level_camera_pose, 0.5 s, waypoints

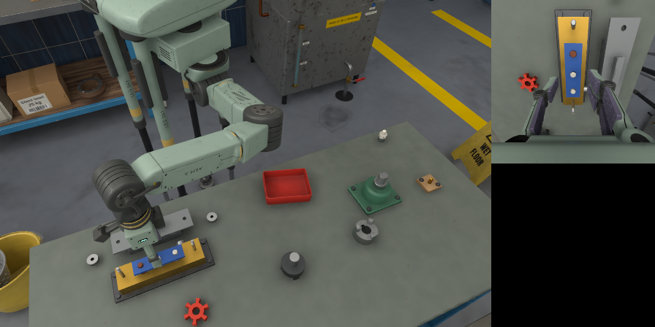R -226 696 335, 0 100 0, -38 0 93, 52. Base. Camera 1670, -2 77 64, 100 2 0
R444674334500600500462500593052 B500500500

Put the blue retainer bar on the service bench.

R443684334500600500462500593052
